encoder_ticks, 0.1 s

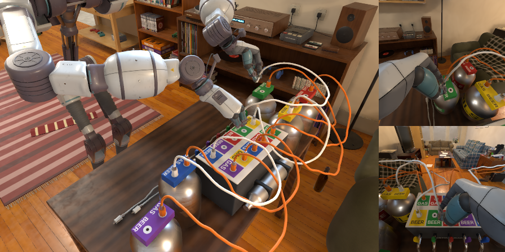R joints 101 24 -87 82 43 -55 99, 918 64 232, 16 48 -86, 95 -31 0, 1, tips 20 42 152, 24 71 154, 9 56 78. L joints 120 45 -110 99 50 -92 159, 841 316 282, 52 -2 -86, 0 -100 2, 2, tips 22 -42 153, 24 -73 154, 9 -57 77. Torso joints 479. Base. Camera 1249 -584 781, -51 59 -63, 76 65 -1
3193,2325,1061,2978,2533,1427,3176,1,20,42,152,24,71,154,9,56,78,3418,2556,799,3174,2616,1004,3859,2,22,-42,153,24,-73,154,9,-57,77,479,0,0,2048

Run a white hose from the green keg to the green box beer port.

3188,2325,1061,2979,2522,1430,3182,0,25,54,149,26,59,150,9,57,77,3416,2557,799,3176,2613,1005,3863,0,25,-54,149,26,-60,150,9,-56,78,479,0,0,2048
